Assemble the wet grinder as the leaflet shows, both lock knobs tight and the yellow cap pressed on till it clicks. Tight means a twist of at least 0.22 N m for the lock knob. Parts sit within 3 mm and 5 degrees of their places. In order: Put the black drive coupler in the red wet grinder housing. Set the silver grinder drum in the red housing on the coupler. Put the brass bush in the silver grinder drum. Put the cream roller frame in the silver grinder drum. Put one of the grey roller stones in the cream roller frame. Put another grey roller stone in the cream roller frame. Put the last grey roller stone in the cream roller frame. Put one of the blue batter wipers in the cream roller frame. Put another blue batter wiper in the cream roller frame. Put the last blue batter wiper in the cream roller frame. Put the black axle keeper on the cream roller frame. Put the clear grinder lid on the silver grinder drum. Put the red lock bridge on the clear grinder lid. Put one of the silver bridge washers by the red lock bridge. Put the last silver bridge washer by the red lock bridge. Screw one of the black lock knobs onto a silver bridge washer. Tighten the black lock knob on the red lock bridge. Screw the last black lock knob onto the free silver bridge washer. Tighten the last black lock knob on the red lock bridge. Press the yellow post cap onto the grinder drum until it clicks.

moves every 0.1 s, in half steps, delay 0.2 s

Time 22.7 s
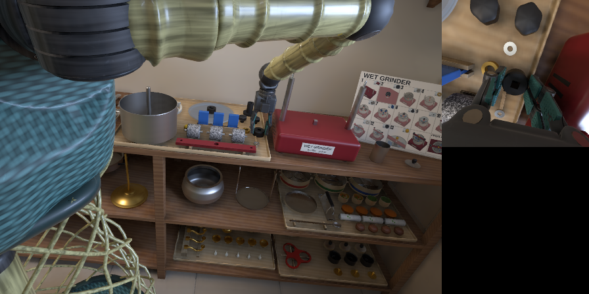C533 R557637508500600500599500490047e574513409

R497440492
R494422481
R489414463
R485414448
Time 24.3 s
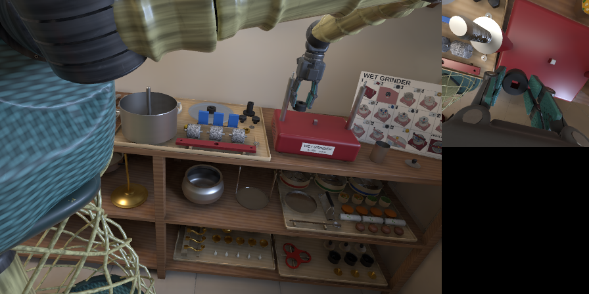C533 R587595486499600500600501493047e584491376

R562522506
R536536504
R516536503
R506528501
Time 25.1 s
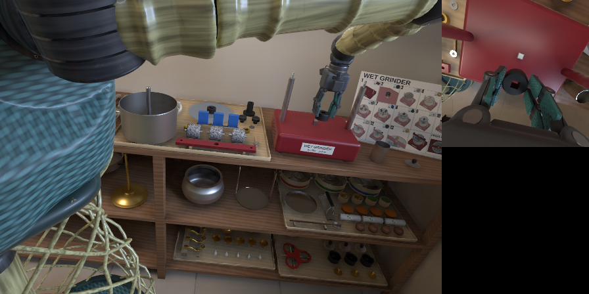C533 R608603487500600500600500494047e585499378

hold
hold
hold
hold
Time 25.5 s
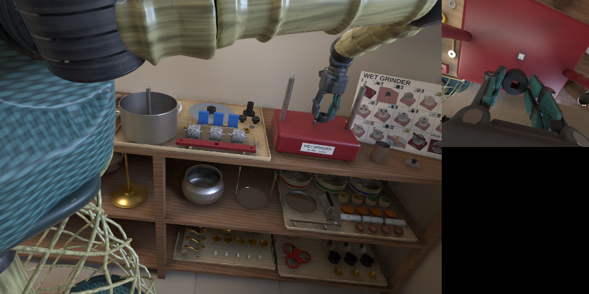C533 R608605487500600500600500494047e585500379

hold
R500500500
hold
hold
R498498499
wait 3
R499500515500498500500
R500500531498498499500
R500500545
R501502547
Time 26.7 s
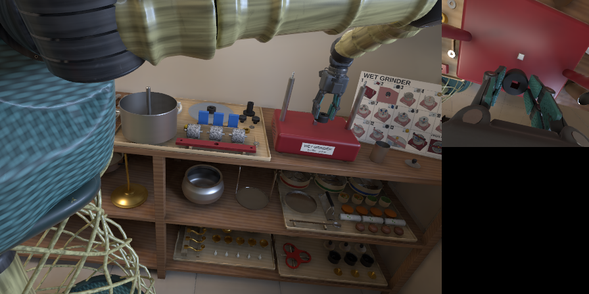C533 R609605488500600501600500494047e585500380

R499506538
R499512524
R498516513
R499518506
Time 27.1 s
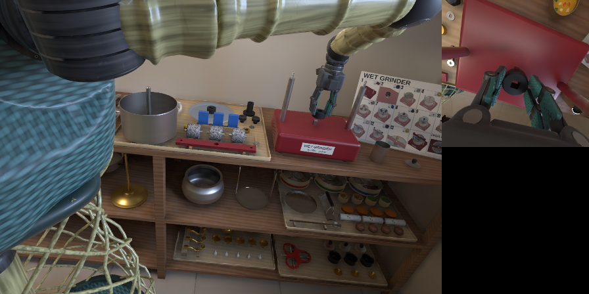C533 R609606497500600499600500495047e582503389

R499518502
R497520501
R497522501
R500522500
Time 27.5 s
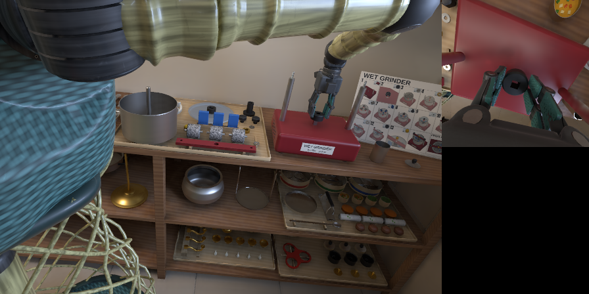C533 R609610499500600500600500495047e581506392

R500516500
R498510499
R498508499
R498506499
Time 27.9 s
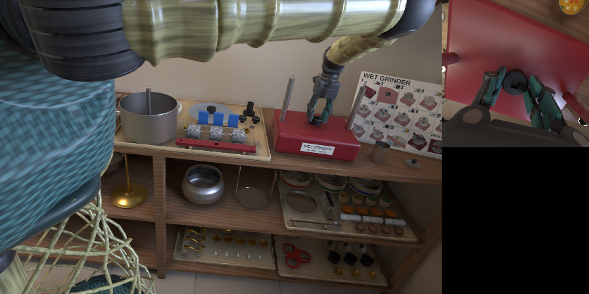C533 R609614499500600500600500495047e581508393

hold
hold
R500500500500500500515
hold
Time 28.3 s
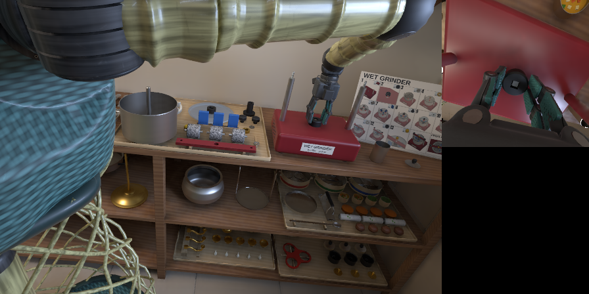C533 R609616499500600500600500495047e581509393

hold
hold
R497492501
R497476501
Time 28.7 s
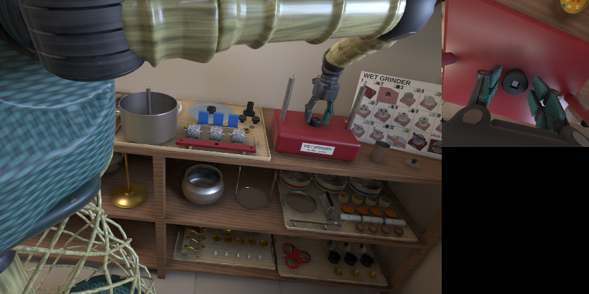C533 R609616499500600500600500495062e581509393

R490454493
R478432485
R460424474500498500496
R440434459500496500500
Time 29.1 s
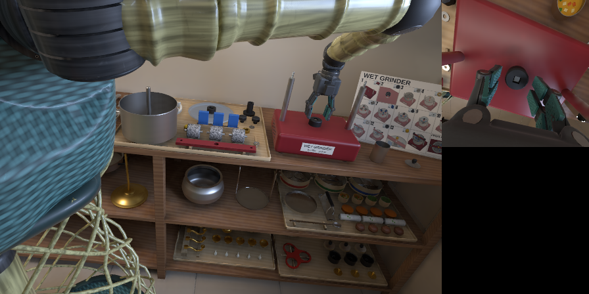C533 R608609498500600500600500495062e582506391

R425446452
R418454449499498502500
R413460451499496502500
R407464457497496501500
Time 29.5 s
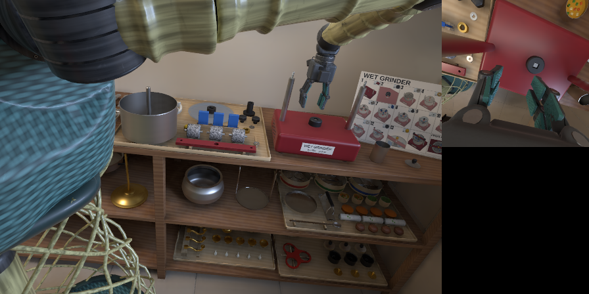C533 R594595489501600501600499497058e584494380

R404468464497496501495
R400472471499496502500
R400478478499496502500
R398482486499496502500
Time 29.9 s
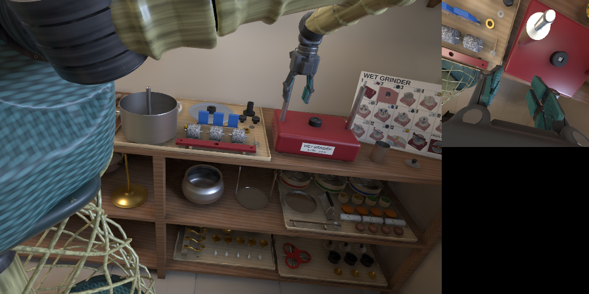C533 R574588481501600501600499500054e584485371

R394488495
R392492503499496502500
R393496510e485490544
R393498514499496502500
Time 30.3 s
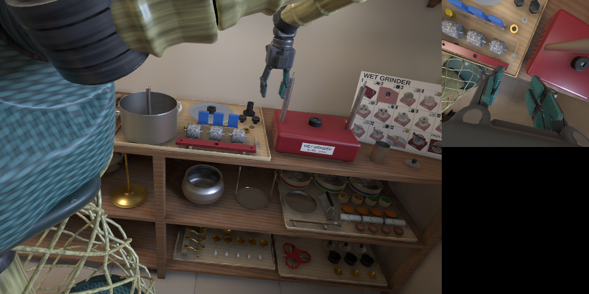C533 R552585478501600501600499502053e582479371

R393500514499496502496
R394500513499496502500
R394500513499496502500
R394500513499496502500
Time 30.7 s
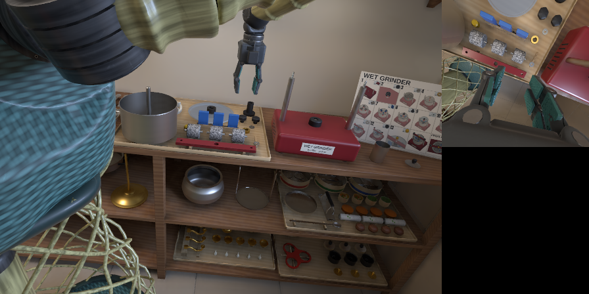C533 R529584481501600500600499505049e578476382

R395500513
R395500515500496500500
R395498515
R395498513501496503500e459498565
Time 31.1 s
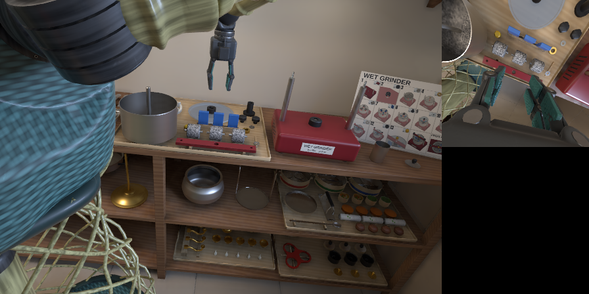C533 R506585484500600500600500508049e571473397

R395498513501496503496e460502563
R398500513499496502500
R397500514500496500500
R395500515500496500500
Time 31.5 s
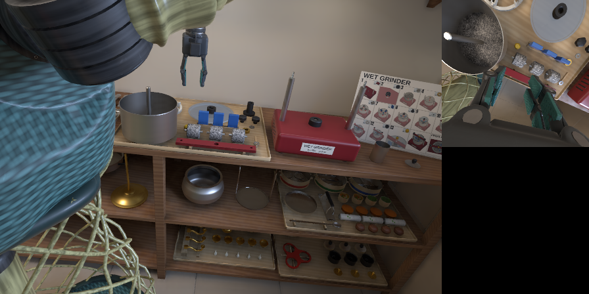C533 R483584488500600500599500511045e561471412

R395498513
R403500511502496501500
R417502511
R431504509
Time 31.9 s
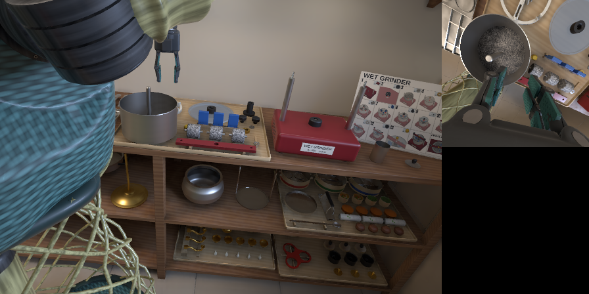C533 R460584491501600500599499513045e548470428

R450508507499498502500
R469514505
R484518501
R494516499
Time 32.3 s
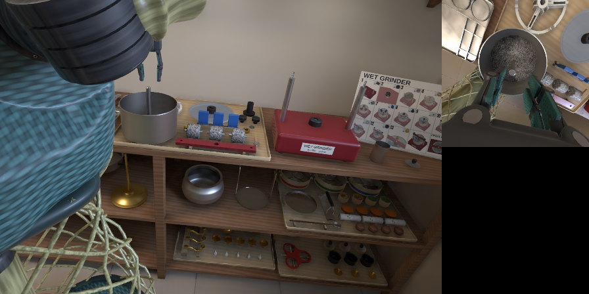C533 R447586493500600500599500515045e537470438

R497510501
R500508500
hold
R500502500
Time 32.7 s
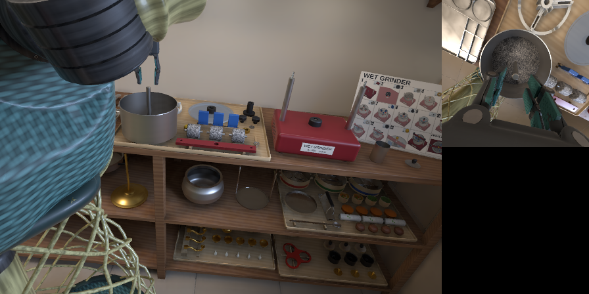C533 R445589493500600500599500515045e536472440

hold
hold
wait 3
R498512504
R496524505
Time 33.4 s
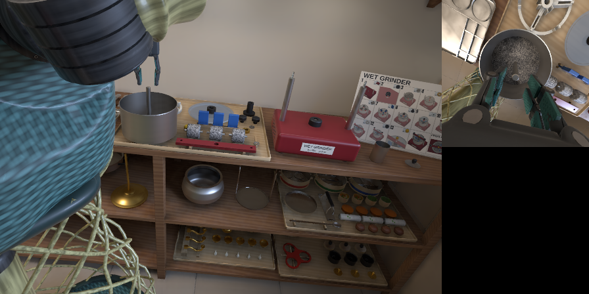C533 R445589493500600500599500515045e536473440

R496538505
R498548504
R500554500
R501554498
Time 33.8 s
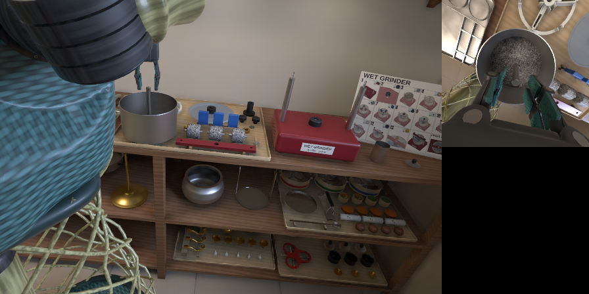C533 R445596494500600500599500515045e534476442

R498550499
R498544499
R498534499
R500524500
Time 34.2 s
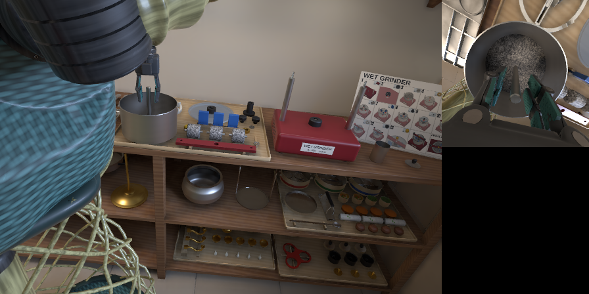C533 R445607494500600500599500515045e533482446

R502516501
R500512500
R498508499
R498506499
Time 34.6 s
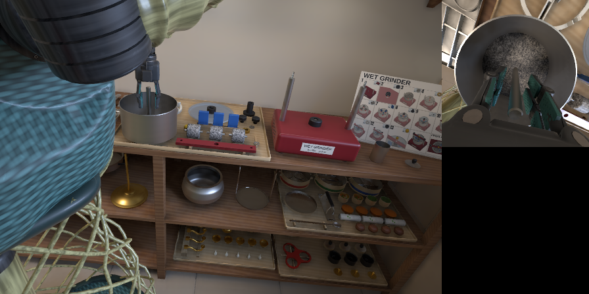C533 R445612494500600500599500515045e532486448

hold
hold
R500500500500500500460
R500500500500500500460
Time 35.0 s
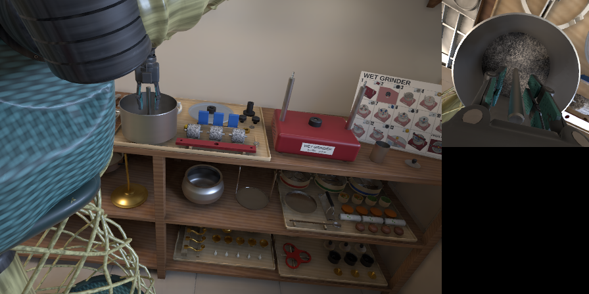C533 R445614494500600500599500515045e532487448

R500500500500500500460
R500500500500500500473
hold
hold
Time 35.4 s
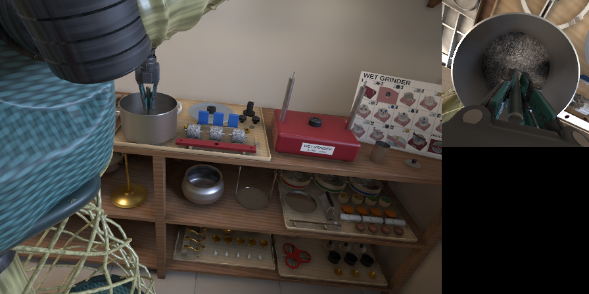C533 R445614494500600500599500515012e532487448

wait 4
R498482499
R501462498496500498500
R508428497492500498500
R518392495490500497500
R538384490490500497500
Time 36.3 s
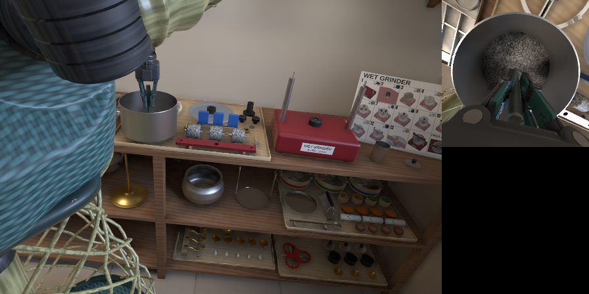C533 R445610494501600497599500515012e532485448

R556396485492500498500
R577420480494500499500
R590436475494500499500e566476428
R599452470e569484422
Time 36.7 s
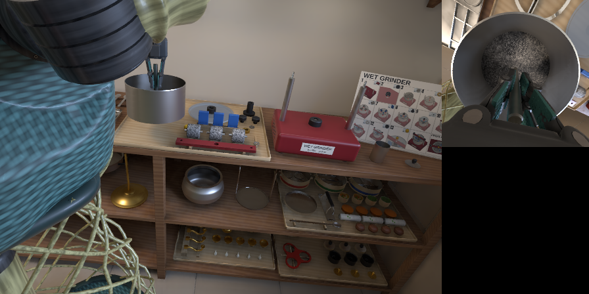C533 R455589491501600490599500515012e539475439

R603464470e566486419
R605472471e563488417
R603474470e558492417
R603474470e555494415
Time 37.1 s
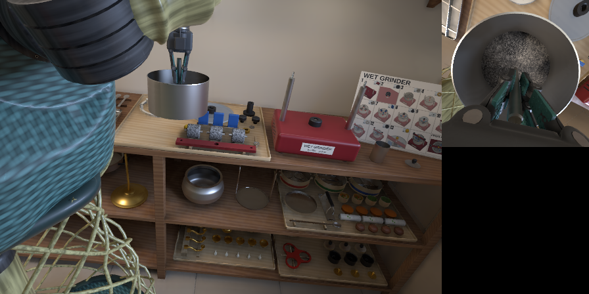C533 R476582484502599489599500516012e554471422

R604474469e549494413
R604474469e544496415
R604474469e542500414
R603474470e537500416
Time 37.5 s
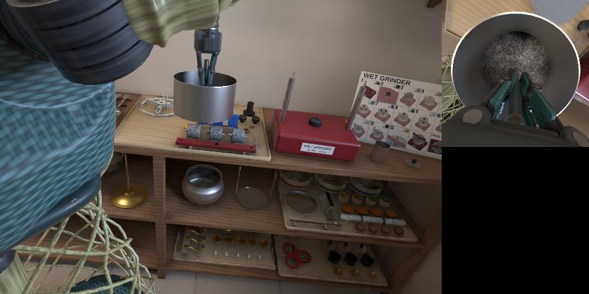C533 R499579478502599488599500516012e566470403

R603476470
R603474470
R603474470
R603474472
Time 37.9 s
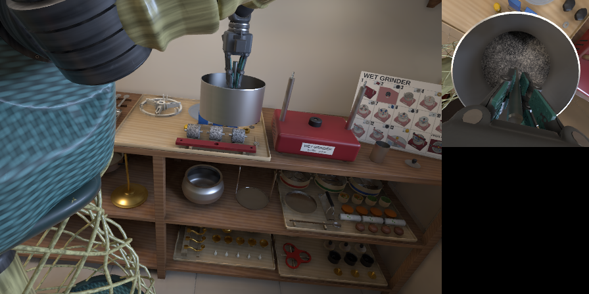C533 R522577471501599488599500516012e575471384

R602474474
R604474479
R605476485
R608480497
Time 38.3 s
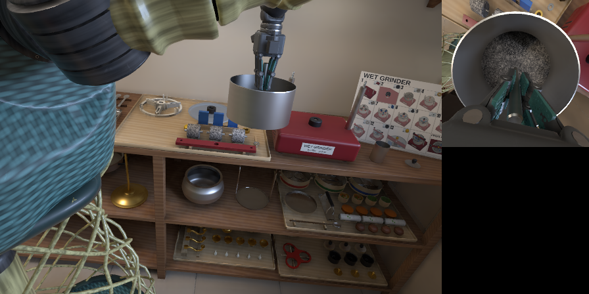C533 R545574464501599488599500516012e581473367

R607482510
R604486524e506520501
R601488534e506522516
R599490544e500514531
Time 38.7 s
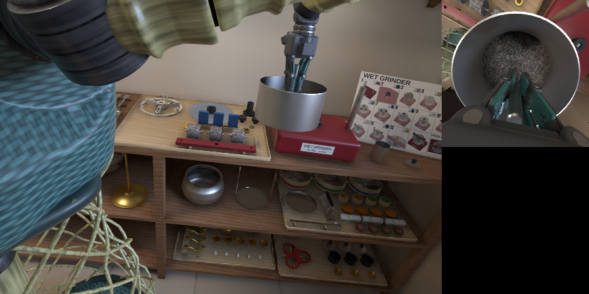C533 R569573464501599488599501515012e583476358

R594492553
R588492561
R583492567
R572490580499500497500
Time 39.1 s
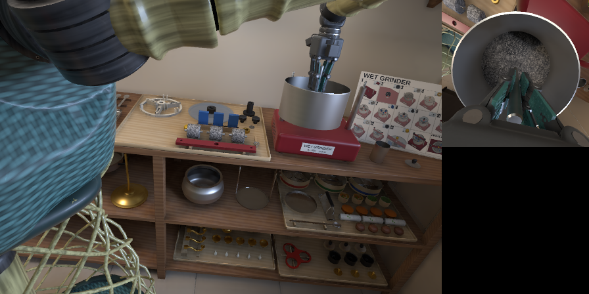C533 R591574473501599488599501515012e584481363

R559490584
R537486580
R522486569
R509484551
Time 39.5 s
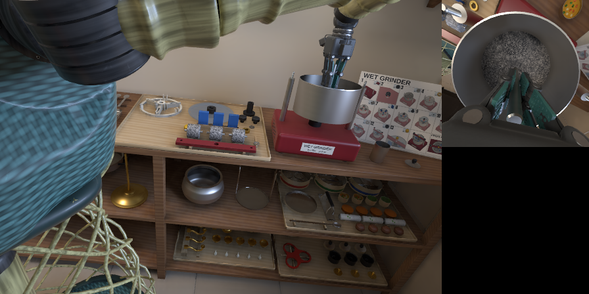C533 R606575489501599488599501515012e582486380

R504482538
R498482526
R497482519
R496482513
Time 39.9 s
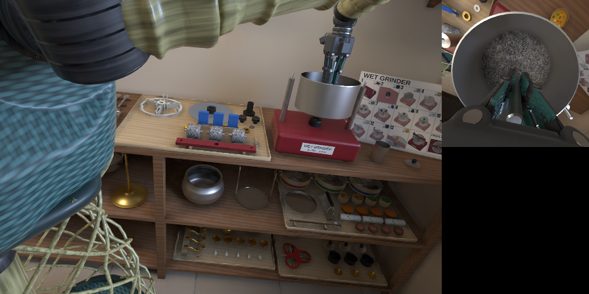C533 R610576499501599488599501515012e578489392

R496484507
R496484503
hold
R496486500498500499500
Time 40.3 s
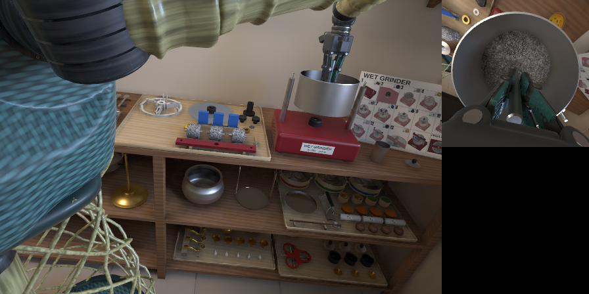C533 R610575501502599488599500515012e577490395

R496486500
hold
hold
hold
hold
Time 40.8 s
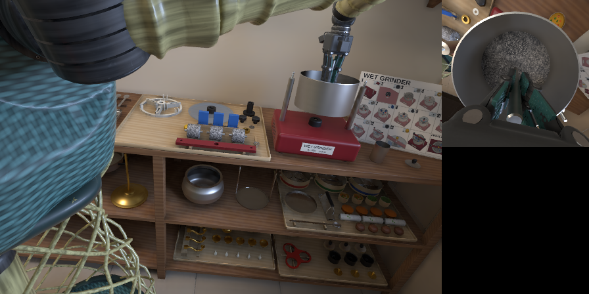C533 R610575502502599488599500515012e577490396

R494482499
R492480498
hold
hold
hold
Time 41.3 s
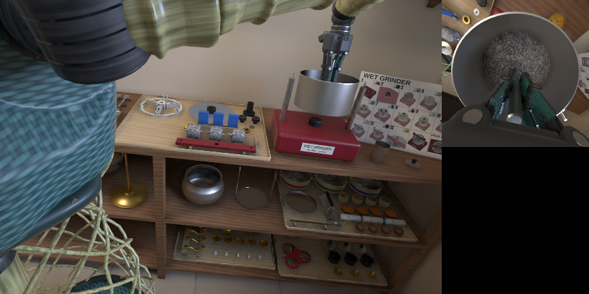C533 R609575501502599488599500515012e577489395

R497492496503500499500
R495498491509502500500
R495502487513502502500
R494502486512500503500
